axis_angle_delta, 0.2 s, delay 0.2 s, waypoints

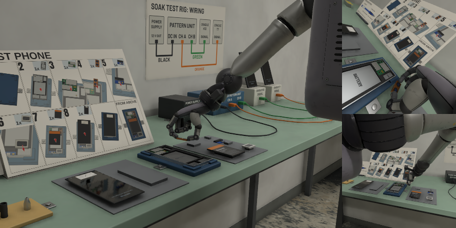R 525 -94 34, -10 31 -95, 92 40 3, 15, tips 14 20 91, 14 57 92, 5 38 53, -8 36 47. Base. Camera -155 598 310, 71 -68 -21, -69 -73 2

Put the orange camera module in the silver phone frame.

position: 1.5 3.7 0.0; rotation: 0.18 0.20 -0.96 18.2; gripper: 0.0; thumb: 0.0 0.5 -0.2; index: 0.1 -0.7 -0.3; middle: 0.0 0.0 0.1; ring: 0.0 0.0 0.0
base: 0.0 0.0 0.0
